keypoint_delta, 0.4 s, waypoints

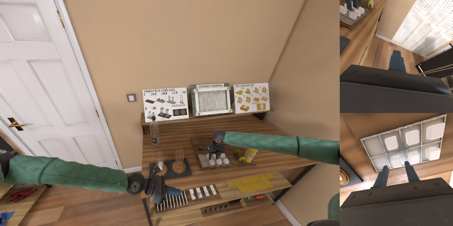R 325 726 553, 0 100 0, 100 0 7, 44. L 39 610 270, 94 35 -2, 9 -31 -95, 0. Base. Camera 802, 0 52 86, 100 0 0

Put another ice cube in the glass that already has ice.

R500527499500499501500499501 L500500500500499495499502504 B500500500
